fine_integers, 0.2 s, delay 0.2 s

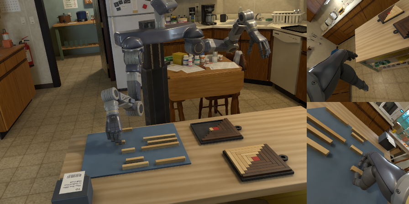R 463 -460 17, 1 4 -100, 95 -30 0, 10, tips 18 29 106, 18 65 108, 6 44 74, -10 40 66, -22 39 59. L 393 432 284, 0 0 -100, -100 0 0, 96, tips 15 12 123, 21 -106 124, 4 -106 125, -13 -107 122, -28 -104 102. Base. Camera 1614 -761 696, -85 36 -38, 42 90 -8
46325,-46026,1742,-25142,-18393,-520,1026,1780,2900,10626,1765,6494,10754,631,4357,7400,-986,4008,6582,-2175,3929,5918,39266,43181,28417,22185,-22191,-14,9600,1506,1205,12307,2108,-10568,12422,400,-10622,12529,-1251,-10689,12155,-2811,-10438,10221,0,0,0

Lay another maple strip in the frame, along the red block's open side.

46331,-46031,1774,-25147,-18393,-521,248,1780,3350,10626,1812,5829,10759,629,4367,7421,-992,4023,6548,-2138,3980,5883,39258,43179,28420,22180,-22185,-7,9600,1506,1205,12307,2108,-10568,12422,400,-10622,12529,-1251,-10689,12155,-2811,-10438,10221,-2,12,2
